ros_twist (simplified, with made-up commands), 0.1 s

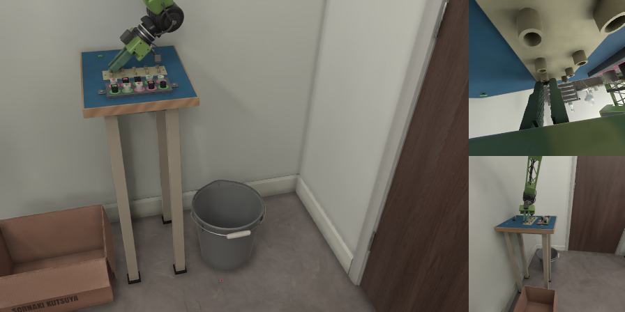R 894 67 811, -59 47 -66, -61 -79 -1, 12. Camera -46 -848 1401, 73 37 -58, 47 -88 4

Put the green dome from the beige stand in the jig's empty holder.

twist: {linear: {x: 0.000, y: 0.001, z: 0.035}, angular: {x: -0.03, y: -0.02, z: 0.00}}
gripper: {position: 0.010}
